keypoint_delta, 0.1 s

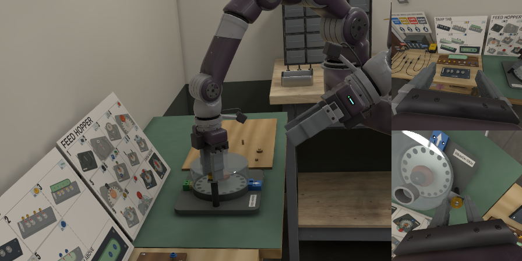R -10 566 1268, 0 100 0, 50 0 -87, 37. L 143 340 905, -87 50 -1, 12 23 97, 94. Base. Camera 678, -3 33 94, 100 10 0

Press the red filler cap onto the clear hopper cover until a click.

R499483502489500521514500480 L500500500500500500500500500 B500500500
